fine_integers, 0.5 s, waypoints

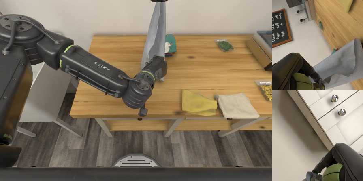R 598 -75 1297, 69 -29 -66, 71 9 70, 0, tips 15 38 126, 17 50 125, 6 45 63, -10 43 56, -22 42 51. L 482 -55 1051, 89 25 -38, -27 96 1, 0, tips 15 -40 125, 17 -52 126, 6 -45 63, -10 -43 56, -22 -42 51. Base. Head 0 56. Camera 107 -1 1427, 55 0 -83, 0 -100 0
59756,-7487,129700,16678,16240,4158,0,1456,3819,12567,1672,5042,12532,643,4527,6259,-991,4286,5574,-2180,4158,5054,48156,-5518,105145,-2604,19535,1887,0,1460,-4015,12550,1651,-5190,12575,640,-4521,6258,-968,-4281,5599,-2193,-4203,5072,0,0,0,-11,9765

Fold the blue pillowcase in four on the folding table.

60817,-6101,129294,13660,18283,3399,0,1678,6017,11775,2049,3197,11776,644,4513,6285,-1003,4311,5562,-2142,4159,5049,43980,-4423,108409,-2117,20425,1459,0,1709,-6239,11710,2100,-3097,11678,641,-4491,6318,-976,-4299,5584,-2162,-4205,5063,0,3,0,1,9765
